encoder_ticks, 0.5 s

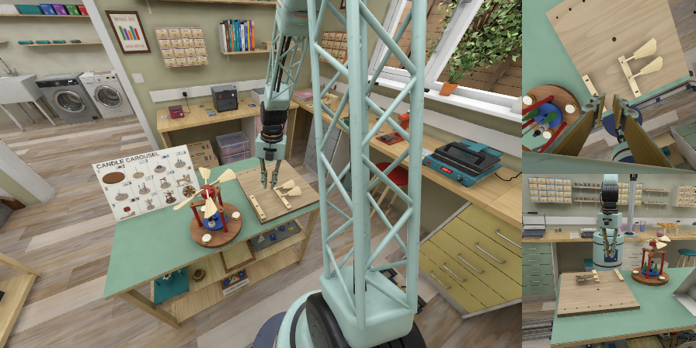R joints 13 27 126 3 31 19, 591 -118 177, -4 4 -100, -57 -82 -1, 21. Torso joints 180. Base. Camera 57 174 758, 69 -32 -65, -42 -91 0
2195,2350,3477,2086,2398,2260,21,180,0,0,2048

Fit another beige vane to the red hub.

2298,2422,3469,2101,2316,2645,21,180,0,0,2048
